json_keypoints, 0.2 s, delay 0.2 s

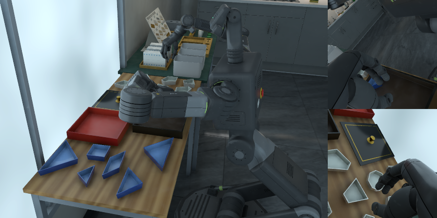R 471 -372 200, 0 0 -100, 71 70 0, 22, tips 15 28 125, 23 65 126, 6 65 125, -10 40 66, -21 39 60. L 309 62 127, -15 -20 -97, 45 86 -25, 22, tips 15 -28 124, 24 -65 125, 6 -65 125, -10 -40 66, -22 -39 59. Base. Camera -93 1208 797, 31 -82 -49, -93 -36 2
{"right": {"points": [471.0, -371.9, 320.3, 455.9, -386.5, 200.3, 485.8, -357.0, 200.3], "thumb": [14.9, 28.3, 124.6], "index": [23.4, 65.3, 125.5], "middle": [6.3, 65.3, 125.4], "ring": [-9.7, 40.0, 66.2], "little": [-21.3, 39.3, 59.8]}, "left": {"points": [327.8, 86.2, 242.8, 318.5, 79.6, 121.6, 300.0, 43.9, 132.0], "thumb": [14.6, -28.3, 124.0], "index": [23.8, -64.8, 125.0], "middle": [6.4, -65.0, 124.9], "ring": [-9.9, -40.5, 65.8], "little": [-21.7, -39.3, 59.4]}, "base": [0.0, 0.0, 0.000]}

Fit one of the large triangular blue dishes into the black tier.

{"right": {"points": [470.4, -370.8, 320.9, 455.2, -385.5, 200.9, 485.4, -355.8, 200.9], "thumb": [15.1, 27.8, 124.7], "index": [23.8, 65.3, 125.8], "middle": [6.4, 65.2, 125.5], "little": [-21.1, 39.3, 59.9]}, "left": {"points": [327.3, 87.2, 243.0, 318.1, 80.6, 121.8, 299.6, 44.9, 132.2], "thumb": [14.6, -27.8, 124.0], "index": [23.8, -64.9, 125.0], "middle": [6.4, -64.6, 124.8], "little": [-21.5, -39.4, 59.4]}, "base": [-32.7, 111.7, 0.077]}
